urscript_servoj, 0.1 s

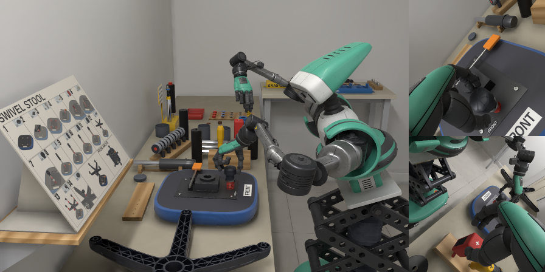R joints 131 74 -81 96 137 -107 -65, 440 -305 278, -1 -2 -100, -26 97 -2, 41, tips 15 19 125, 24 74 125, 6 75 126, -10 40 66, -22 39 60. L joints 113 55 -81 131 68 -74 57, 498 77 145, 2 -3 -100, -92 38 -3, 54, tips 15 -12 124, 23 -81 125, 6 -82 125, -10 -40 66, -21 -39 59. Torso joints 93. Base. Camera 430 1556 777, 10 -94 -32, -99 -10 -2
servoj([2.2858, 1.2872, -1.4224, 1.6739, 2.3890, -1.8673, -1.1379]) # right
rq_move(147) # right
set_thumb([0.015, 0.019, 0.125]) # right
set_index([0.024, 0.074, 0.125]) # right
set_middle([0.006, 0.075, 0.126]) # right
set_ring([-0.010, 0.040, 0.066]) # right
set_little([-0.022, 0.039, 0.060]) # right
servoj([1.9789, 0.9661, -1.4209, 2.2828, 1.1859, -1.2856, 0.9887]) # left
rq_move(111) # left
set_thumb([0.015, -0.012, 0.124]) # left
set_index([0.023, -0.081, 0.125]) # left
set_middle([0.006, -0.082, 0.125]) # left
set_ring([-0.010, -0.040, 0.066]) # left
set_little([-0.021, -0.039, 0.059]) # left
set_torso([0.093])
set_base([0.000, 0.000, 0.0000])

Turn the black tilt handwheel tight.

rq_move(148) # right
set_little([-0.021, 0.039, 0.060]) # right
servoj([1.9757, 0.9720, -1.4176, 2.2854, 1.1958, -1.2738, 0.9649]) # left
rq_move(134) # left
set_thumb([0.015, -0.018, 0.124]) # left
set_index([0.023, -0.076, 0.125]) # left
set_middle([0.006, -0.077, 0.125]) # left
set_ring([-0.010, -0.039, 0.065]) # left
set_base([0.000, 0.000, 0.0002])
